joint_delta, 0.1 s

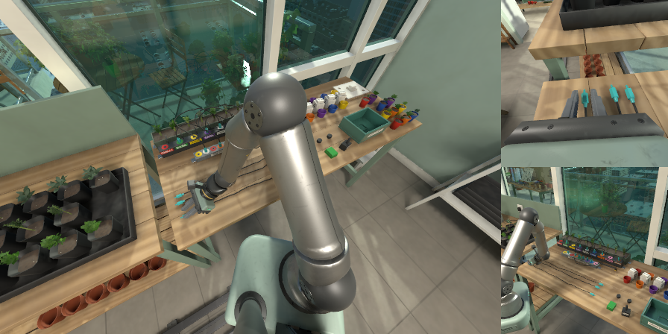R joints -39 37 15 128 89 44 19, 165 451 34, -51 64 -57, 78 62 0, 23. Torso joints 466. Base. Head 11 56. Camera 2 164 665, 55 11 -83, 20 -98 0

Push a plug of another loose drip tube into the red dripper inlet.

R500522501497515496473500 E501500
